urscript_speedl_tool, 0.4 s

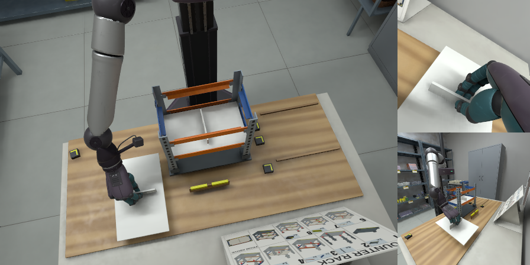R -248 907 270, 17 98 3, 19 0 -98, 0, tips 15 39 124, 23 55 125, 6 54 125, -10 42 56, -22 42 51. Base. Camera 992, -5 88 47, 100 5 0

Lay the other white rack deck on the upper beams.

speedl(in_tool([0.035, -0.039, -0.172, 0.02, 0.00, -0.12]), a=5)
rq_move(255)
set_thumb([0.000, 0.000, 0.000])
set_index([0.000, 0.000, 0.000])
set_middle([0.000, 0.000, 0.000])
set_ring([0.000, 0.000, 0.000])
set_little([0.000, 0.000, 0.000])
set_base([0.000, 0.000, 0.000])
